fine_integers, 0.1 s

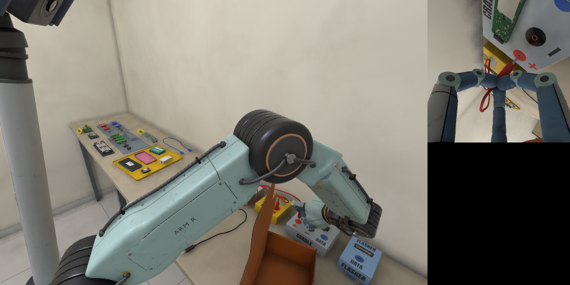R 584 -80 95, 38 67 -64, -92 23 -31, 2, tips 0 -10 132, 5 3 129, -8 6 132. Base. Camera -26 -288 629, 61 67 -43, 74 -67 1
58386,-7995,9507,-15304,16928,3383,155,0,-990,13212,540,313,12930,-832,585,13205,0,0,0

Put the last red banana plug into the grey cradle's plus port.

58378,-8206,9358,-15306,16925,3381,21,0,-672,12995,390,243,12879,-401,264,12858,2,17,0
